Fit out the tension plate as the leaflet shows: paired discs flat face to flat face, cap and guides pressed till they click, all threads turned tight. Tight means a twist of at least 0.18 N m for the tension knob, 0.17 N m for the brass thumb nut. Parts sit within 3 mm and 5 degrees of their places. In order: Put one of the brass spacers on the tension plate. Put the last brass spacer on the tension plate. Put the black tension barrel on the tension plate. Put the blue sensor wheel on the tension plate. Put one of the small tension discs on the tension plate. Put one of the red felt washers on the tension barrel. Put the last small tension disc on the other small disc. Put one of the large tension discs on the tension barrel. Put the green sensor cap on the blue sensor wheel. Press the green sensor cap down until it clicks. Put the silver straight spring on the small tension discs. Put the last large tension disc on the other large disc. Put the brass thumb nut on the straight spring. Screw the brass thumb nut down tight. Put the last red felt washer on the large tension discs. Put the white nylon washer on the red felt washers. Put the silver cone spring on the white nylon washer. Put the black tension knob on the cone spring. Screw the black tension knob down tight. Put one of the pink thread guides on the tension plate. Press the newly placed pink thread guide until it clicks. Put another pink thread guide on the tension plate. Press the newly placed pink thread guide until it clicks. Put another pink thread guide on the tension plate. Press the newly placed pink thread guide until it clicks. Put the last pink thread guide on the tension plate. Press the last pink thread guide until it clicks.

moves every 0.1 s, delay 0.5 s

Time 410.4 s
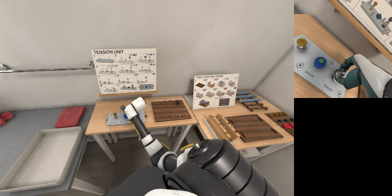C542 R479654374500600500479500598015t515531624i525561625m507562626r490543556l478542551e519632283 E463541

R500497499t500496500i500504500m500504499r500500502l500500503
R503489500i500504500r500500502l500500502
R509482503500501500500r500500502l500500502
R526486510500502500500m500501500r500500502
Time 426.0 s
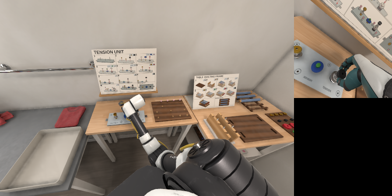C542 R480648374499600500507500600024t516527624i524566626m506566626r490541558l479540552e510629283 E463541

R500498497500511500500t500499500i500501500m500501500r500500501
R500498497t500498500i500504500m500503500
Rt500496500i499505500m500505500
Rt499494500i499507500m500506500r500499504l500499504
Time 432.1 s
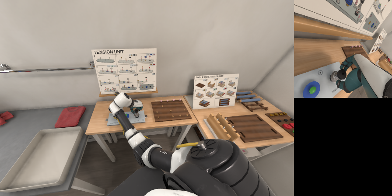C542 R480649374500600499556501583036t516520624i524572626m506571625r490542558l478540553e502625286 E463541

R499498498500451501500r500500502l500500502
R499498498500451501500
R500498499500452501500
R500498499500451501500
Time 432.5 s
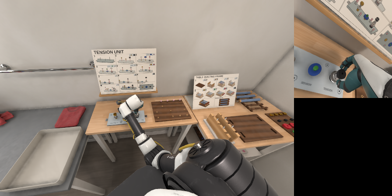C542 R480649375501600499487501599036t515521624i524573626m506573625r490540564l479539557e516630285 E463541

R500497499499451501500
R500498499499451500500
R500497499500462501500t500505500i500494500m500495500
R499497499499481501500
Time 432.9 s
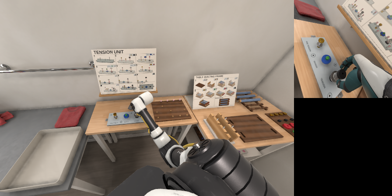C542 R479649374501600500424500565037t515521624i524573626m506573625r490540566l479539559e533628294 E463541

R500498499i500494500m500495500
Rt500499500i500494500m500495500
R500498499500500500500i500499500m500495500
Rt500503499i500497499m500499499
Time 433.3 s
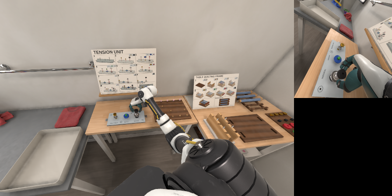C542 R479649374500600501400500504034t515522624i524571626m506572625r490540566l479539559e537620306 E463541

R501499499500510500500t501510498i499495498m500497498r500500499l500500499
R501499499500530500500t501516497i499492498m500494497r500500497l500500497
R500498498500544500500t502517496i498491497m500492497l501500497
R500498498501548500500i498490497r500500497
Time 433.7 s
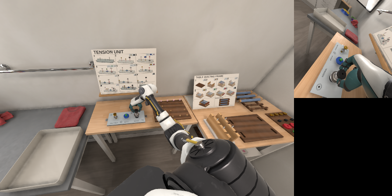C542 R479648374500600500400500499028t515523624i524566626m506566626r490540566l479539559e536619308 E463541

R499498499501549500500m500491497r500500497l501501498
R500498499500550500500l500500498
R500498499500549499500t502515496r500500497l500500498
R500498499500549499500l500500498
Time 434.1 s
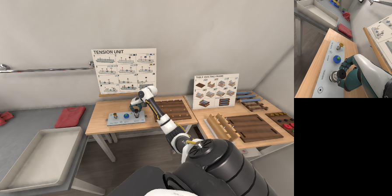C542 R479649374500600499407500536025t514526624i524566626m506566625r491540563l479539557e538624301 E463541

R500498499500549499500m499492497r499501497l500501498
R500498499500550499500
R499498498500549499500
R500499499500549499500r500501499l500501498
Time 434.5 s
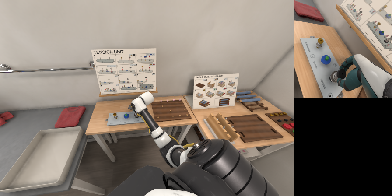C542 R479649374499600500455500589025t515526624i524566625m507566625r491540560l479539555e525630288 E463541

R500499499500549499500
R500498498500548499500
R500498498500537499500t501508498i499495499m500496499l500500501
R500498499500519500500t500500501i500499500m500499500r500499500
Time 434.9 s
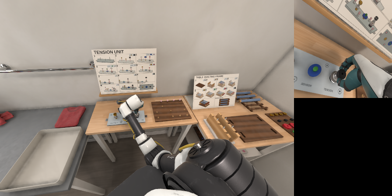C542 R480649374499600500525501597025t515526624i524566625m506566625r490541558l479540553e508628284 E463541

Rt500498500i500502500m500502500
Rt500496500i500504500m500504500
Ri500505500m500504500
Rm500503500
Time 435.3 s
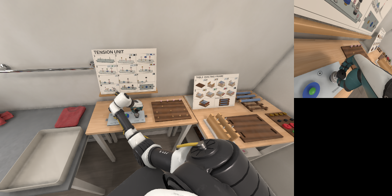C542 R480649374500600500580500560025t515525624i524565625m506565625r490542557l478541551e497621291 E463541

Ri500503500m500503500r500500503l500500502
Rt501500500l501497503
Rm500502500r500501505l501498504
R499498498500490500500r500500505l500500502
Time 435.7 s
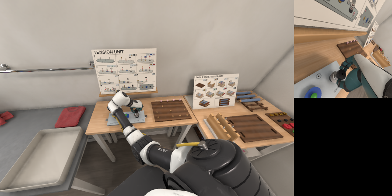C542 R480648374500600500583500556032t515522624i524568625m506568625r490541557l478541552e496620292 E463541

R499498498500470500500l500500502
R500499498500456500500r500499503l500500502
R501498499501451500500r500500502
R501498499501451500500r500500502l501500502
